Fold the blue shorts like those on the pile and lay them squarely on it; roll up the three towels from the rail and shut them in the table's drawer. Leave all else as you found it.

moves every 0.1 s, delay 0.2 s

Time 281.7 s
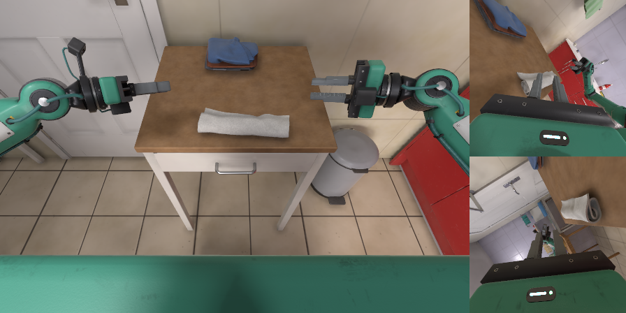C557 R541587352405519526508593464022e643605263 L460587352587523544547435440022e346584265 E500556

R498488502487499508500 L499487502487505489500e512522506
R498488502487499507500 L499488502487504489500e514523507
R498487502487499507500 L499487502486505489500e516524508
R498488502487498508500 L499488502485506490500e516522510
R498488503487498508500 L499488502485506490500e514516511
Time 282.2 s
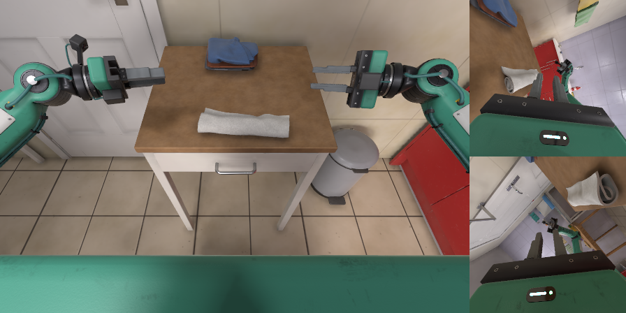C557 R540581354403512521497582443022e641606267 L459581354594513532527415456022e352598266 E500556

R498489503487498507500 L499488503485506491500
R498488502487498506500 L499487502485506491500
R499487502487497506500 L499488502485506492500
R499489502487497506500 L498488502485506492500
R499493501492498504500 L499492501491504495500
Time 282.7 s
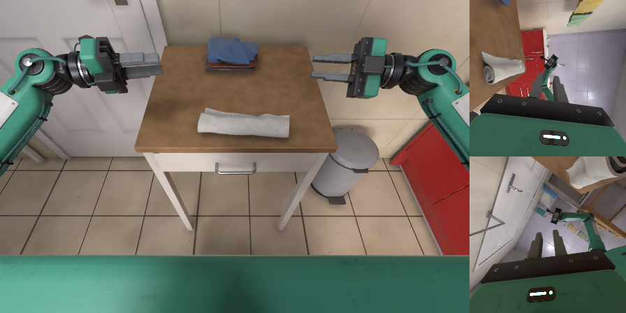C557 R539575356401503515490563423022e639606273 L459575356598503518506402483022e358605272 E500556

R499497499497500502500 L500497500497502498500
L500499499
L500499499500500500500
hold
R500499500497500500500 L500499499496500500500
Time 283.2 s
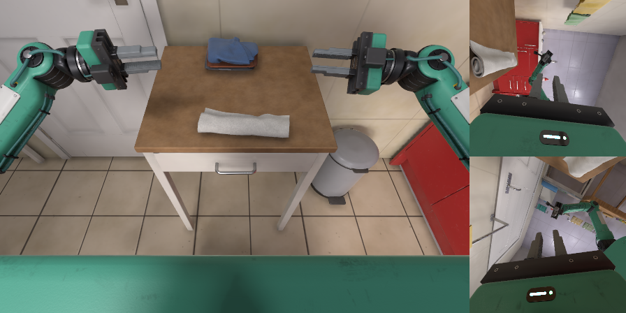C557 R538573356401500514489557418022e638606274 L458573356599500514501400491022e360606274 E500556

R500499499483500502500 L500499499479500497500
R500499499467500505500 L500499499459500495500
R500499499459500506500 L500500499449500493500e487477500
R501499499457500506500 L500500499446500493500
R501499499457501506500 L499500499446500493500
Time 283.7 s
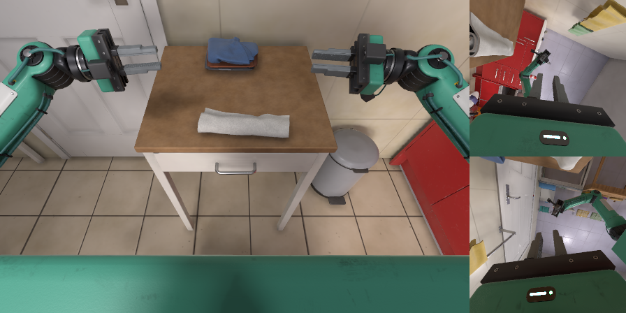C557 R538573356401500513487520403022e641601274 L459573356599500514494408539022e356599274 E500556

R500499499457501506500e510481500 L499499499447500493500
R500499499457500507500 L500499498447500493500
R500499499457500507500 L500499499446500493500
R501499499457500506500 L500499499447500493500
R500499499457500506500 L500499499447500493500e493478502
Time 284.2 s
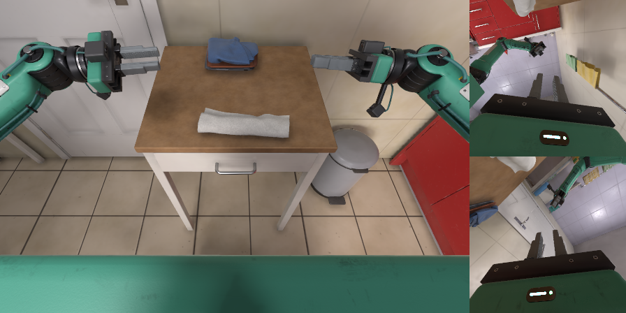C557 R538573356401500513489444418022e645592274 L459573356599500514486482597022e351589274 E500556

R500499499457501506500 L500499499446500493500
R500499499457501506500 L499499499447500493500
R500498499458500506500 L500499499447500493500
R500499499457500506500 L500499499447500493500
R501499499457500506500 L500499499447500493500
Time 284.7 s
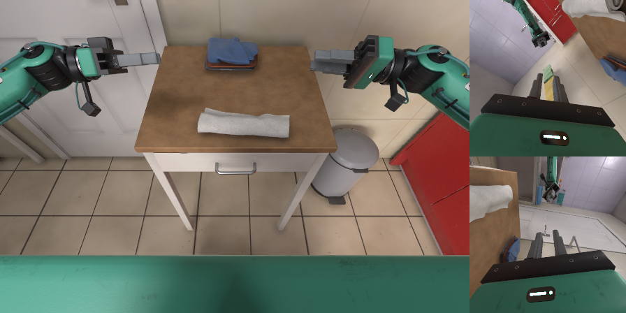C557 R538573356401500513498402482022e648584274 L459573356599500514490572569022e348579275 E500556

R501499498457500506500e504485501 L500499498446501493500
R500499499457500507500 L500499498446501493500
R500499499457500506500 L500499499447500493500
R500500499457500506500 L500500499447500493500e498484502
R500499499457500506500 L499499499447500493500
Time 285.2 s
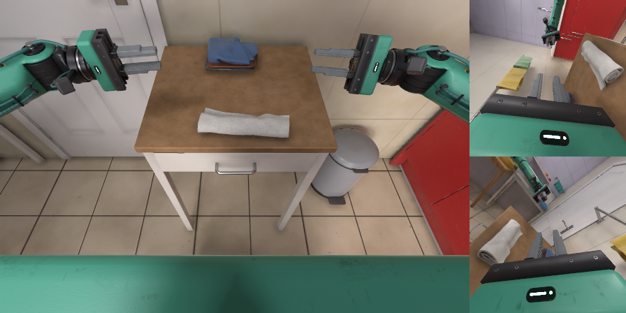C557 R538573356401499513507414550022e650578274 L459573356599500514502599489022e347573275 E500556

R500499499457500506500 L499499499447500494500
R500499499457500506500 L500499499447501493500
R500499499457500506500 L501499499446501493500
R500499499457500506500 L500499500447500493500
R500499499457500506500e500487504 L500499499447500493500
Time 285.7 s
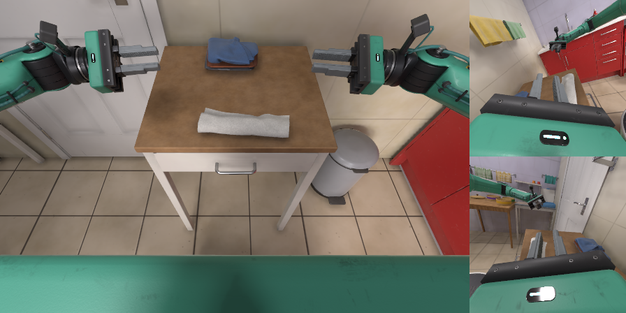C557 R538573356401500514513476596022e651572275 L458573356599500514513546412022e346565276 E500556

R500499499458500507500 L500499499447500493500
R500499499458500507500 L500499499447501493500
R500500499460500506500 L500499499450501493500e501485505
R500499499474500503500 L500499499468500496500
hold
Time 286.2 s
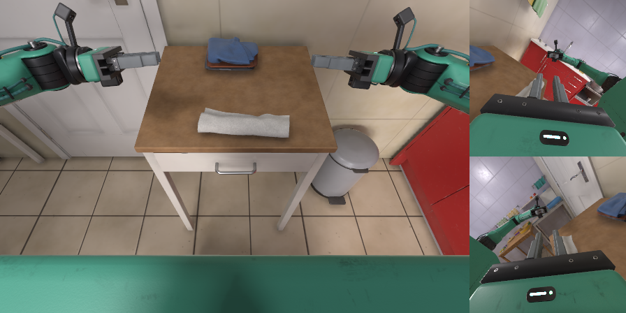C557 R538573356401499514511552585022e652566275 L458573356599500514512452413022e346559277 E500556

hold
hold
R499498499495504501500 L501498499495496499500
R499497499489508502500 L502497499489492498500
R498496498487510503500 L502496498487491497500
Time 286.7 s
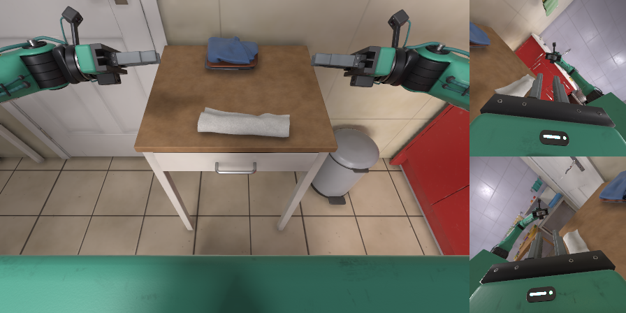C557 R538572356401500514511565575022e652564276 L458572356599500515511435424022e346556277 E500556

R498496499487510503500 L502496499487491497500
R498496501486510504500 L502496500486491496500
R498496501486509505500 L502496500486490496500
R497496500487509505500 L502496500486491495500
R498496500487509505500 L502496500486491494500
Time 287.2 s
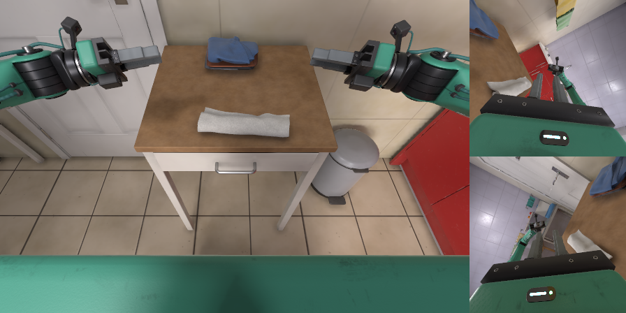C557 R537571357405500533518584552022e654562271 L460571357594500533518417447022e344555272 E500556

R498496500487509506500 L502496501487491494500
R498496500486509507500 L502496501487491494500
R498496500486509507500 L502496501487491493500
R499496501487508507500 L502496501486492492500
R498496501487508508500 L502496501486492492500
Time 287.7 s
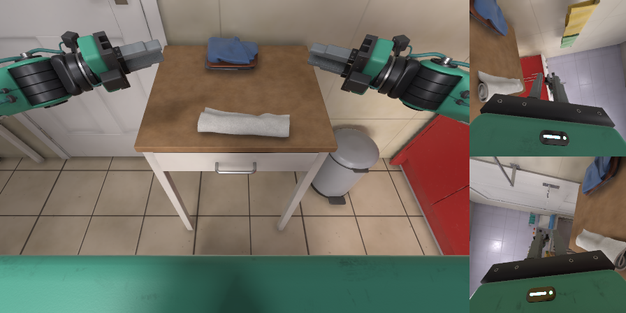C557 R536569357412500548514595526022e655562269 L461569358588500548515405473022e343558270 E500556

R498496502487509509500 L502496501487491492500
R498496502487510509500 L502496501487491491500
R498497502488510509500 L502496502488491490500
R498496503488509510500 L502495504488491490500e511544503
R498496504488509511500e491532505 L501496504488490489500e513540504
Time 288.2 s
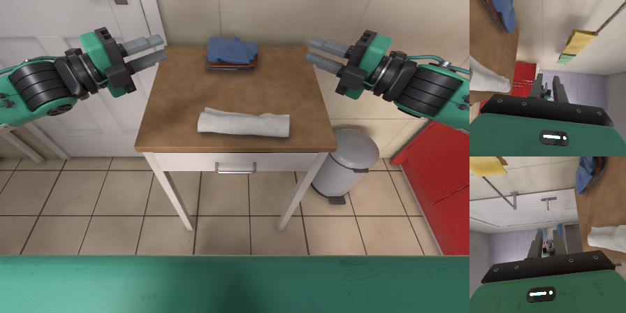C557 R535567359420500560503600503022e654568269 L462568359580500560503400496022e344569269 E500556

R499496505488509512500e488538505 L501495504488490488500e514537505
R498497504488509512500e485542506 L501496504488491488500e516536507
R499496505488508512500e483540507 L501495505488493488500
R498497505488506513500e482538507 L501496505489494487500e519532508
R498497504489505513500e481535506 L502496505489495487500e521534507
